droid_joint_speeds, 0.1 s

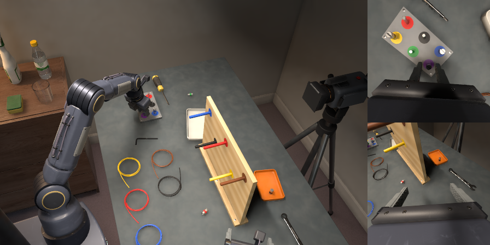R joints 1 26 -10 90 45 48 84, 590 -175 154, 46 64 -62, 81 -58 0, 110. L joints 4 33 -49 83 18 45 159, 471 544 42, 22 14 -97, 53 -85 0, 34. Torso joints 465. Base. Camera 244 -472 1123, 26 61 -75, 93 -37 2

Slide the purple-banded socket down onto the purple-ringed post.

[0.01, -0.01, 0.00, 0.01, 0.00, 0.00, -0.01, 0.00, -0.19, -0.19, -0.17, -0.08, -0.14, 0.28, 0.10, 0.33, 0.002, 0.000, 0.000, 0.00]
